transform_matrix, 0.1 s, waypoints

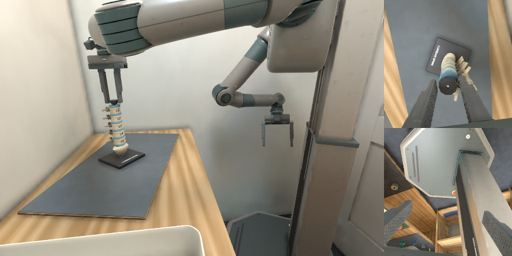R 45 -220 767, -10 52 -85, -99 0 12, 128. L 680 277 1066, 0 0 -100, 95 32 0, 40. Base. Camera 111 863 1192, 36 -88 -31, -93 -37 -2
right matrix: -0.063 -0.993 -0.099 0.045 -0.856 0.003 0.517 -0.220 -0.513 0.117 -0.850 0.767; gripper: 0.128
left matrix: -0.325 0.946 -0.002 0.680 0.946 0.325 -0.005 0.277 -0.004 -0.004 -1.000 1.066; gripper: 0.040
base: 0.000 0.000 0.000

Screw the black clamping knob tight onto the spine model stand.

right matrix: -0.070 -0.993 -0.093 0.045 -0.855 0.011 0.519 -0.221 -0.514 0.116 -0.850 0.766
left matrix: -0.452 0.892 -0.009 0.679 0.892 0.452 -0.003 0.276 0.001 -0.010 -1.000 1.066; gripper: 0.022
base: 0.000 0.000 0.001
